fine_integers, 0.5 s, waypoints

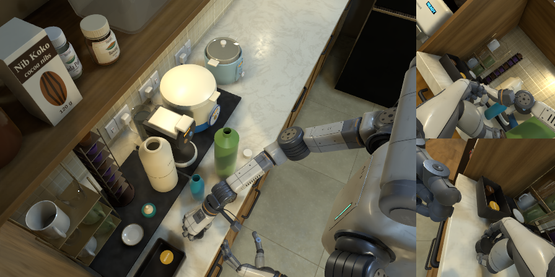R 430 150 15, 0 0 -100, 50 87 0, 27, tips 15 27 124, 21 70 126, 4 68 125, -12 62 122, -28 64 109. L 287 132 128, 71 -71 1, -71 -71 -1, 78, tips 15 0 124, 21 -93 125, 4 -93 125, -13 -94 122, -27 -95 107. Camera 237 386 1087, 28 -46 -84, -87 -49 -2
43010,14957,1538,8093,30346,-23,2699,1491,2685,12378,2132,6951,12593,354,6816,12549,-1246,6172,12194,-2777,6428,10923,28715,13231,12751,17552,-7299,17701,7776,1507,-31,12423,2086,-9315,12534,408,-9299,12523,-1254,-9411,12158,-2750,-9511,10697

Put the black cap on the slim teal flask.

43071,14908,3398,8027,30363,-22,1196,1888,6048,10963,2008,4529,11778,462,5422,12060,-1248,6166,12196,-2772,6327,10922,28720,13234,12747,17552,-7297,17700,7758,1501,-67,12471,2085,-9345,12504,406,-9264,12523,-1257,-9393,12159,-2731,-9581,10686
